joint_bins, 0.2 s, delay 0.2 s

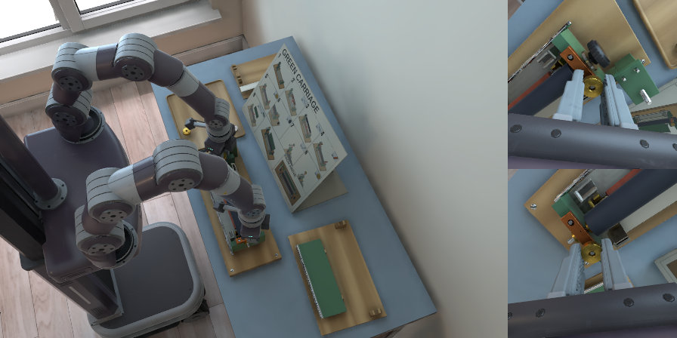R joints 7 24 31 101 0 24 19, 416 -235 107, 0 0 -100, 44 90 0, 24. L joints -23 23 39 87 0 32 -26, 414 37 106, -2 1 -100, 75 66 -1, 24. Torso joints 713. Base. Camera 266 -747 1474, 14 45 -88, 94 -34 -2

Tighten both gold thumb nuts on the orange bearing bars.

127 125 127 129 124 131 221 0 129 125 128 128 130 130 35 0 123 128 128 128
